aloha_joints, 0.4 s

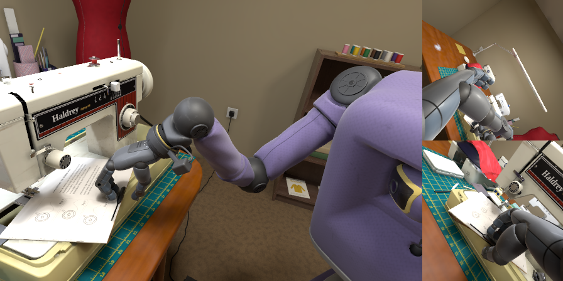R joints 45 14 -5 108 -4 -101 25, 613 -323 109, 10 -5 -99, 90 -42 11, 26, tips 16 20 105, 26 61 106, 7 61 106. L joints 75 29 -19 124 63 -65 124, 514 90 486, 5 -98 17, -98 -1 22, 83, tips 17 11 104, 26 -92 107, 7 -92 107. Torso joints 217. Camera 683 62 447, -47 -74 -47, -87 47 14
[1.305, 0.503, -0.329, 2.161, 1.094, -1.127, 2.164, 1.00, 0.017, 0.011, 0.104, 0.026, -0.092, 0.107, 0.007, -0.092, 0.107, 0.788, 0.247, -0.088, 1.890, -0.063, -1.767, 0.432, 0.31, 0.016, 0.020, 0.105, 0.026, 0.061, 0.106, 0.007, 0.061, 0.106, 0.217]

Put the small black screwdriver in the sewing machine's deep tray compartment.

[1.305, 0.503, -0.329, 2.161, 1.093, -1.127, 2.163, 1.00, 0.017, 0.011, 0.104, 0.026, -0.092, 0.107, 0.007, -0.092, 0.107, 0.693, 0.264, -0.114, 1.972, -0.131, -1.618, 0.469, 0.32, 0.016, 0.019, 0.105, 0.026, 0.061, 0.106, 0.007, 0.061, 0.106, 0.217]
